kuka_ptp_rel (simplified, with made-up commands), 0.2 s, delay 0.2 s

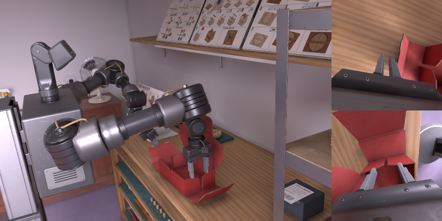R joints 103 13 -115 91 -68 12 73, 545 -117 87, 1 0 -100, -100 -9 -1, 59. L joints 106 35 -125 126 -62 -30 1, 509 261 70, 44 3 -90, 9 -100 1, 13. Torso joints 690. Base. Camera 38 -1128 720, 34 89 -30, 92 -38 -9

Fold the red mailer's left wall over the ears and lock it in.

R: PTP_REL {A1 0.19, A2 0.14, A3 0.08, A4 0.14, A5 -0.08, A6 0.14, A7 -0.01}
R: GRIP(60.4)
L: PTP_REL {A1 -2.22, A2 3.83, A3 1.91, A4 -0.76, A5 9.07, A6 2.89, A7 -5.02}
L: GRIP(53.7)
SET_torso({t1 -2.0})
